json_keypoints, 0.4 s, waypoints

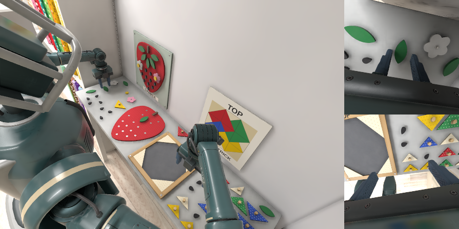R 369 -288 169, 1 0 -100, 8 -100 0, 110. L 426 525 35, -1 0 -100, 100 -4 -1, 40. Base. Camera 79 -434 742, 52 49 -70, 75 -66 9
{"right": {"points": [368.4, -288.2, 289.1, 363.7, -222.9, 169.3, 374.5, -352.5, 168.9]}, "left": {"points": [427.1, 525.1, 155.5, 456.4, 523.9, 35.3, 396.6, 526.0, 35.6]}, "base": [0.0, 0.0, 0.000]}

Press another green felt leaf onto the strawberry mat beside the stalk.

{"right": {"points": [368.4, -288.5, 288.8, 363.7, -223.3, 169.0, 374.4, -352.8, 168.6]}, "left": {"points": [426.3, 526.2, 146.8, 455.6, 525.4, 26.6, 395.8, 526.9, 26.9]}, "base": [-0.1, 0.0, 0.000]}
